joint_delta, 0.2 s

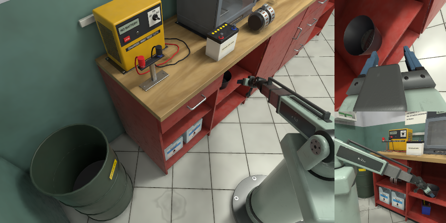R joints 84 62 90 94 22 -18 -8, 149 -753 528, 18 -69 -70, -97 -2 -24, 70. Camera 590 361 1682, 8 -59 -80, -100 -5 -6

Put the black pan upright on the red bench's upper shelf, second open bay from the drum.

R512488487487540506452524
